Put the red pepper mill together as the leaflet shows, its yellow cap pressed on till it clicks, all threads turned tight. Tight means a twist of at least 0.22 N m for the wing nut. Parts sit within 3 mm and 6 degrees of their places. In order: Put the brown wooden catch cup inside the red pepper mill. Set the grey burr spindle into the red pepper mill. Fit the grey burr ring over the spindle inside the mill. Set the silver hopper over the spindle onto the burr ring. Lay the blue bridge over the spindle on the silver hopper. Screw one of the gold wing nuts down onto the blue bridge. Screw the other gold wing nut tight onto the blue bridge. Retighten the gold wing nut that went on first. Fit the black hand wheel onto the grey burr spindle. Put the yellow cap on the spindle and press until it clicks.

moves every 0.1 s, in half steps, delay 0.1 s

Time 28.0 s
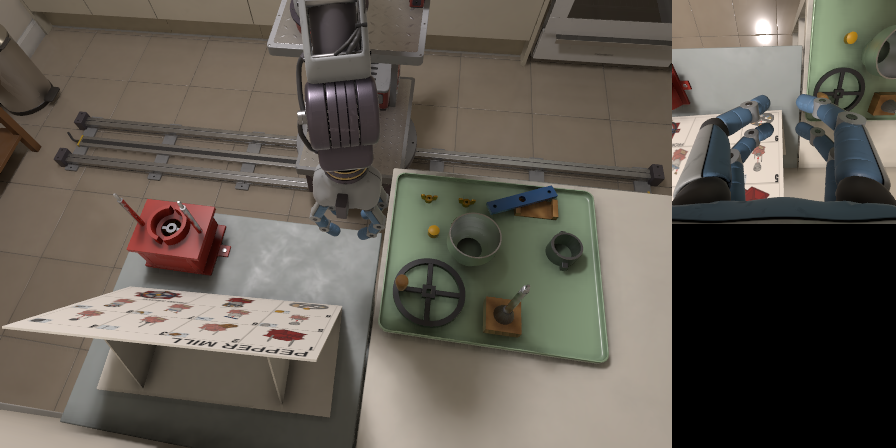C562 R496662332499600501599501484029t519478647i518522647m482522647r482479647e489546409

R600494451
R600494451
R600494451501500497500
R600494451
R600494451499500498500
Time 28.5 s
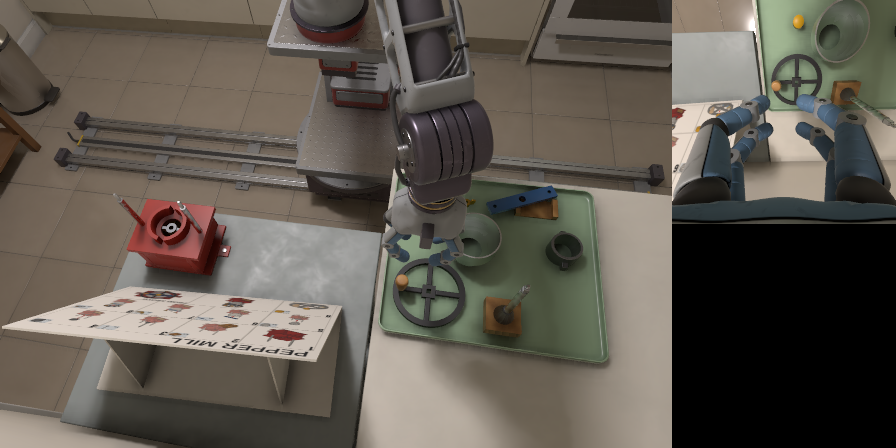C562 R523661319499600501599501483029t519478647i518522647m482522647r482478647e501555401

R600494451
R600496451
R599504450
R594508453
R575510464
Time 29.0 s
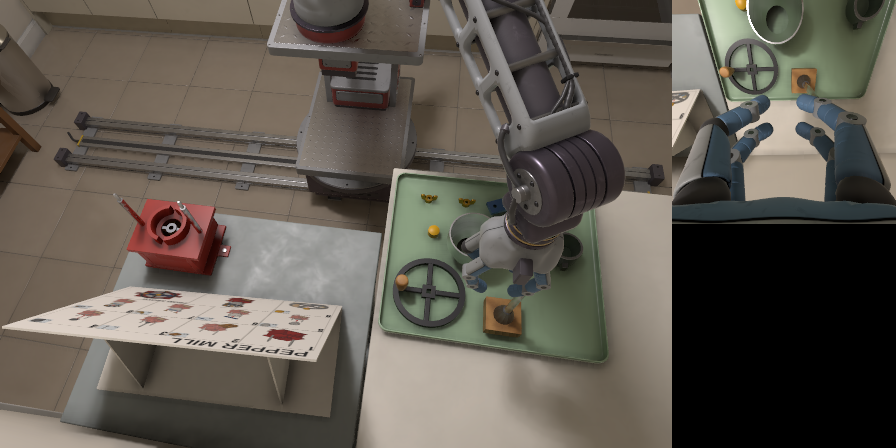C562 R549661306499600500599501483029t519478647i518522647m482522647r482478647e515573391

R551510475
R525506488
hold
hold
hold
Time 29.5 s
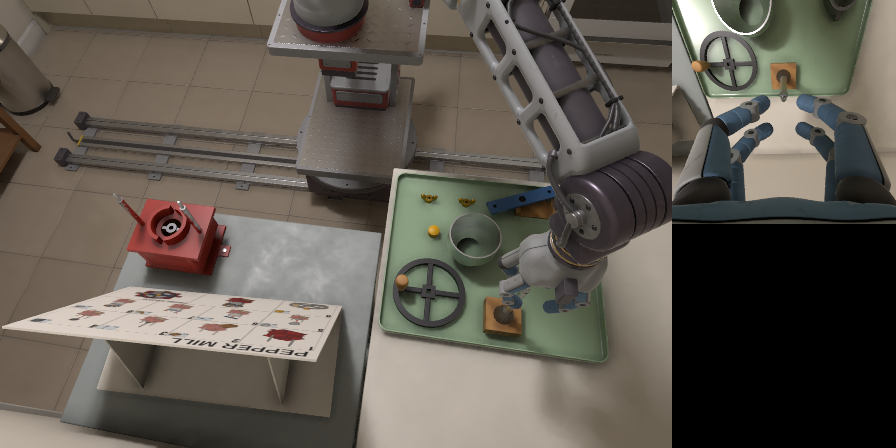C562 R555662303499600500599501483029t519478647i518522647m482522647r482478647e519580388

hold
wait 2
R499518496
R500536493
R499548496
R499544498
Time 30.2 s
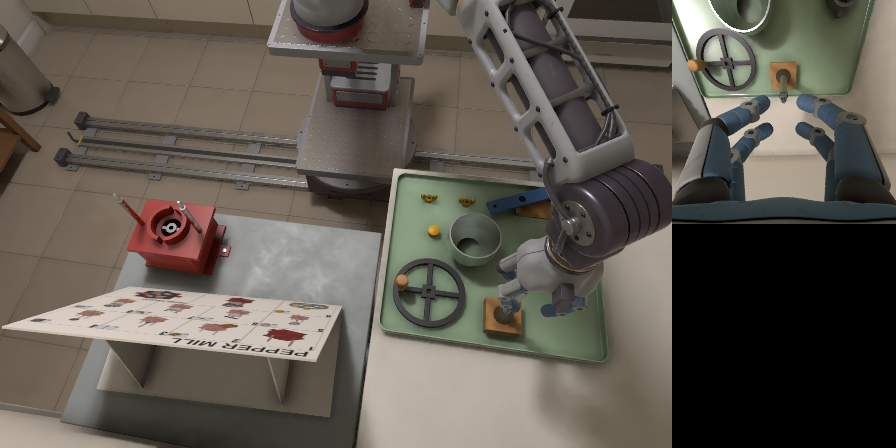C562 R555667302500600500599500483029t519478647i518522647m482522647r482478647e519583387

R500542500
R500536500
R500524500
R500518500
hold
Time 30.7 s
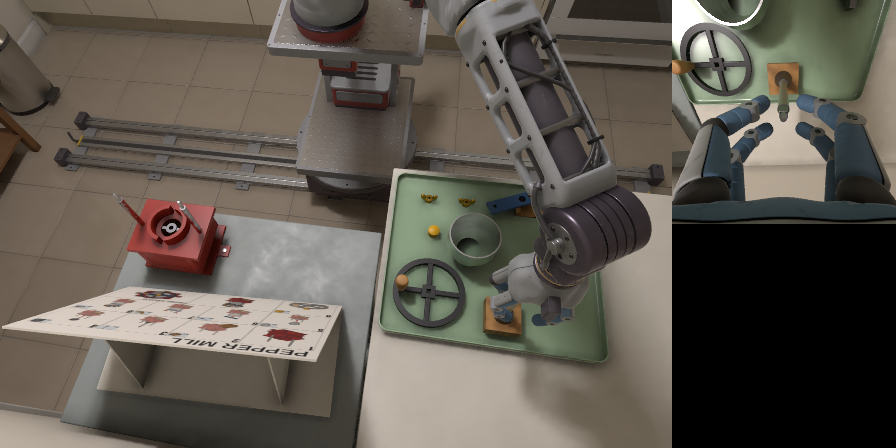C562 R555676302500600500599500483029t519478647i518522647m482522647r482478647e520585386

hold
R500500500t500502500i500498500m500498500r500502500
Rt500505500i500495500m500495500r500505500
Rt500505500m500495500
Rt500505500i500495500m500495500r500505500
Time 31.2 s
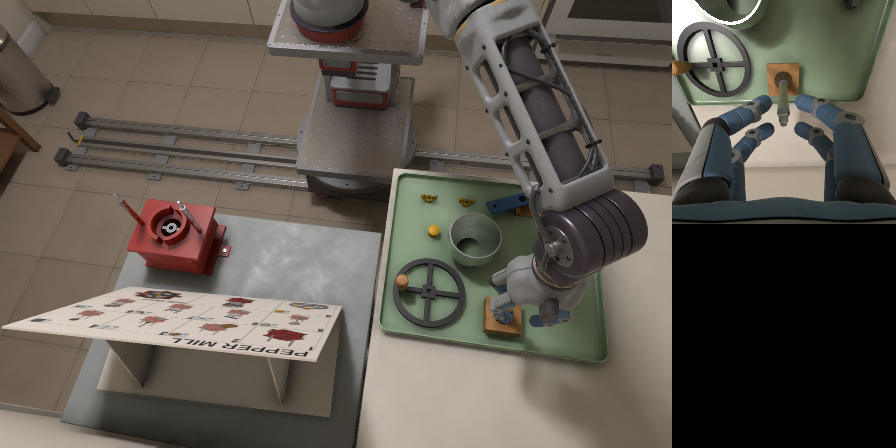C562 R555677302500600500599500483021t519482647i518519647m482518647r482482647e520586385

Rt500505500i500495500m500495500r500505500
Rt500505500i500495500m500495500r500505500
Rt500505500i500495500m500495500r500505500
Rt500505500i500495500m500495500r500506500
Rt500501500i500497500m500495500r500506500
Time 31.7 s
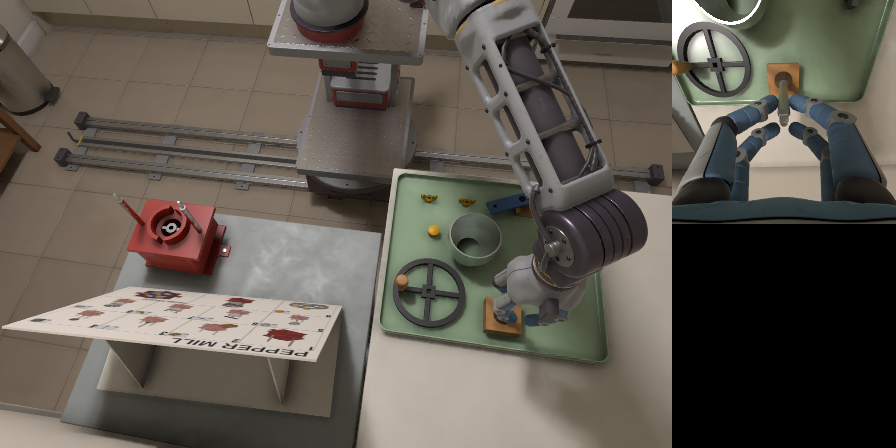C562 R555677302500600500599500483010t519488647i518513647m482512647r482489647e520586385

Ri500500499m500495500r500506500
Rt500499499m500494500r500506500
Rt500505498i500494498m500496498r500504498
Rt500511496i500485495m500489494r500511494
Rt500516493i500478490m500482489r500518489
Rt500516493i500477489m500481489r500519489
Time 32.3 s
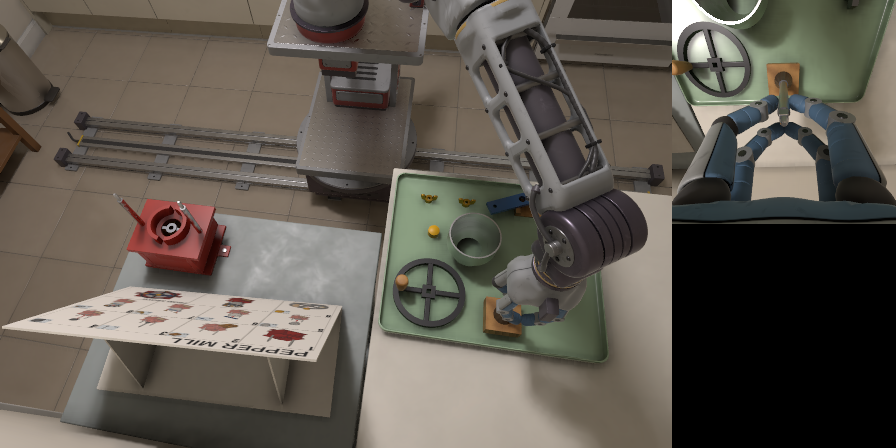C562 R555677302500600500599500483006t519489646i518511647m482506645r482495645e520586385

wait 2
R500494500
R500484500
R497464499
R488448503
R456448513
R424458520502500499500
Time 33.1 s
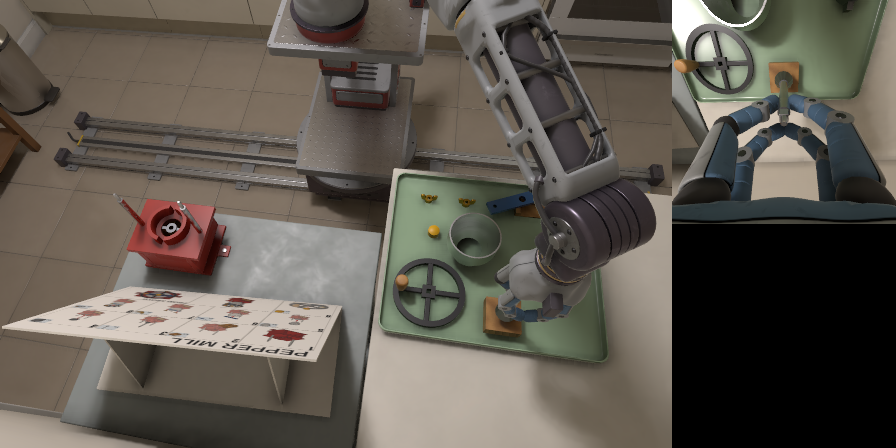C562 R554669303500600500599500483006t519489646i518511647m482506645r482495645e517579388

R403464525
R397466527
R397464529
R395466528
R395466528
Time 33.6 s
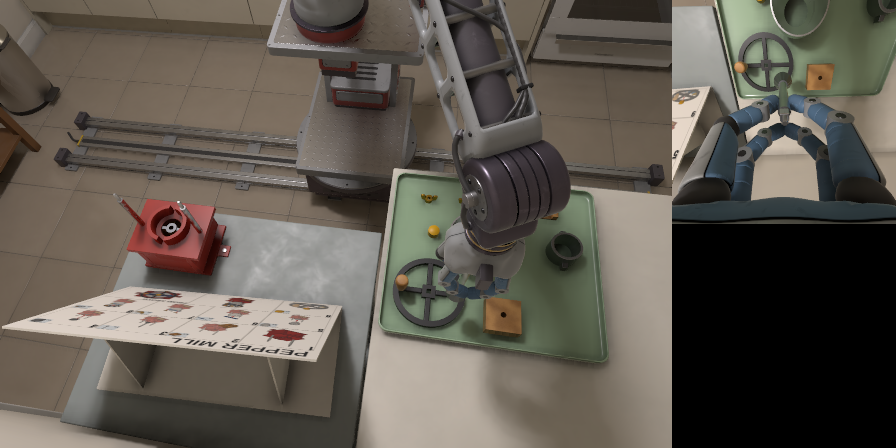C562 R528660310500600500599500483006t519489646i518511647m482506645r482495645e502561395

R395466528
R398466528
R397466527
R397466527
R395466528
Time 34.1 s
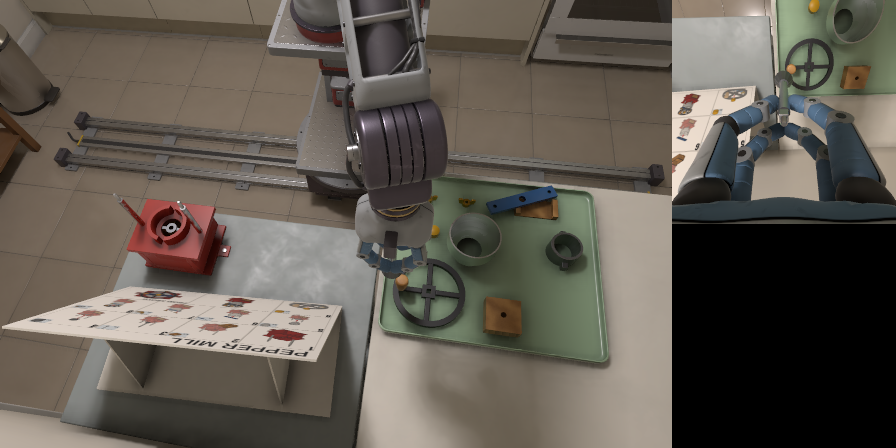C562 R501651317501600500599500483006t519489646i518511647m482506645r482495645e489550404

R397466529
R398466528
R398464528
R397466527
R395466528
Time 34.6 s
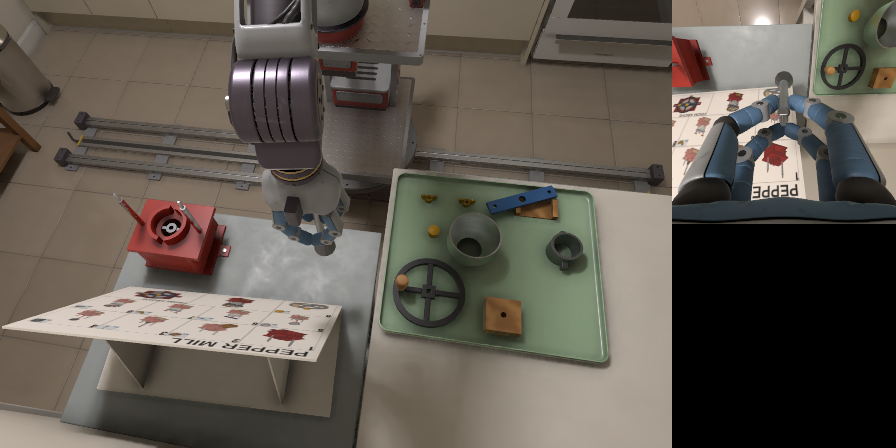C562 R476644323501600501599499483006t519489646i518511647m482506645r482495645e479544411

R397466527
R397464527
R397466527
R397466529500498500500
R398466528
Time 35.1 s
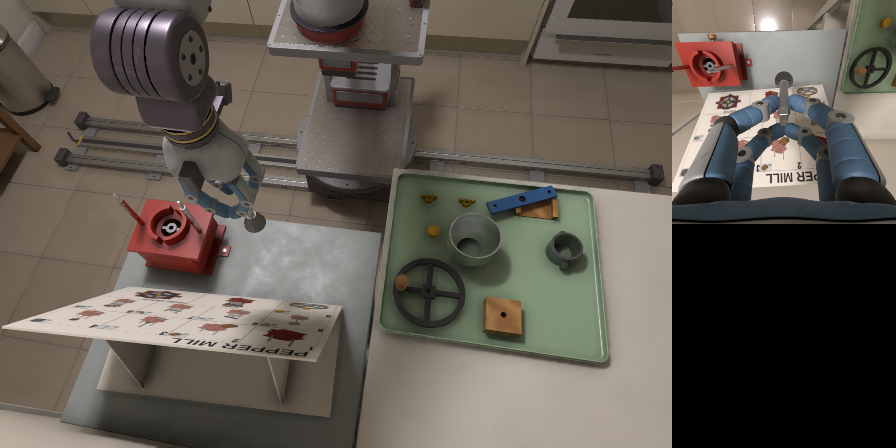C562 R446634331501600501599499484006t519489646i518511647m482506645r482495645e466540419

R397468527
R397470527
R395484528
R402508526
R423548521
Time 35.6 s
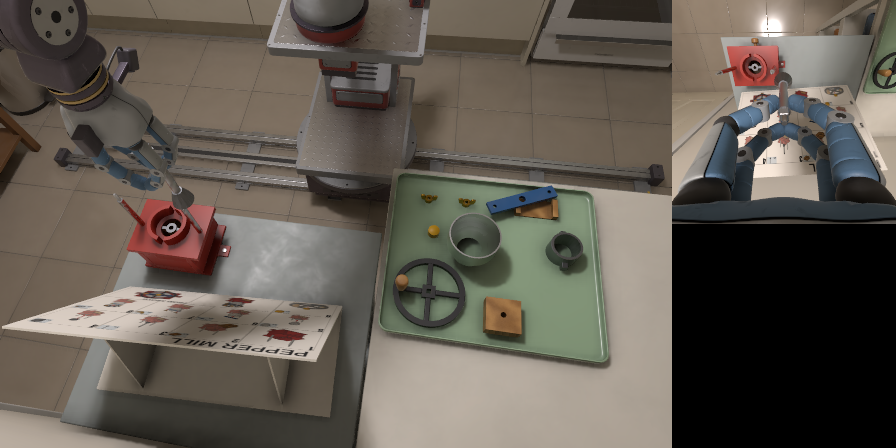C562 R419628339501600501599499484006t519489646i518511647m482506645r482495645e456541422

R444582514
R459600511
R465600509
R480580506
R491556501
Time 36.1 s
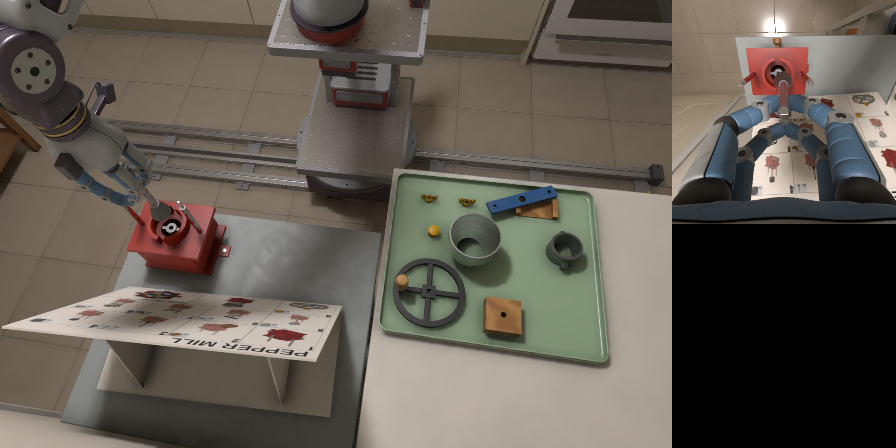C562 R406650342501600501599499484006t519489646i518511647m482506645r482495645e448547416

R500526500
R500508500
hold
hold
hold
